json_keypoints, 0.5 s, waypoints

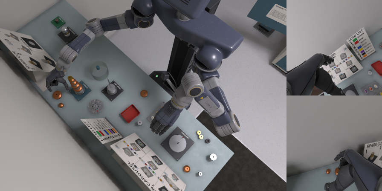R 667 -283 224, 26 32 -91, 77 -64 -1, 52, tips 15 1 124, 15 92 126, 6 44 74, -10 40 66, -22 39 60. L 428 248 411, 0 0 -100, -100 0 0, 96, tips 15 12 123, 21 -106 124, 4 -106 125, -13 -107 122, -28 -104 102. Base. Camera 633 339 1300, -23 -24 -94, -71 71 0
{"right": {"points": [636.5, -321.7, 333.7, 639.7, -259.9, 224.8, 694.9, -305.9, 224.0], "thumb": [14.8, 0.9, 124.2], "index": [15.2, 92.1, 125.6], "middle": [6.3, 43.5, 73.9], "ring": [-10.0, 39.7, 66.0], "little": [-21.6, 38.7, 59.6]}, "left": {"points": [427.8, 247.7, 531.0, 369.6, 247.7, 411.1, 485.6, 247.7, 410.9], "thumb": [15.0, 12.0, 123.1], "index": [21.1, -105.6, 124.2], "middle": [4.0, -106.2, 125.3], "ring": [-12.6, -106.9, 121.5], "little": [-28.2, -104.4, 102.2]}, "base": [0.0, 0.0, 0.000]}

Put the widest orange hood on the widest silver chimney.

{"right": {"points": [680.8, -401.7, 229.4, 685.0, -338.9, 121.1, 740.4, -384.6, 120.6], "thumb": [14.9, 1.0, 124.1], "index": [15.3, 92.3, 125.6], "middle": [6.3, 43.3, 73.7], "ring": [-10.0, 39.8, 65.5], "little": [-21.3, 38.7, 59.6]}, "left": {"points": [427.4, 247.3, 531.1, 369.3, 247.3, 411.2, 485.3, 247.3, 411.1]}}
